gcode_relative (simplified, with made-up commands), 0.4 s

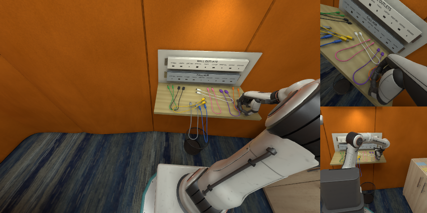R 492 -334 883, -4 2 -100, 99 16 -4, 0, tips 25 57 155, 27 74 157, 9 63 90, -14 59 80, -31 60 72. Base. Camera 20 160 1417, 67 5 -74, 7 -100 0

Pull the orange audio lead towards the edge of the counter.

G91 G1 X-51.1 Y-3.2 Z-0.6 A-1.4 B9.4 C-4.7 S0.0
M100 (ring) 0.1 2.1 -1.1
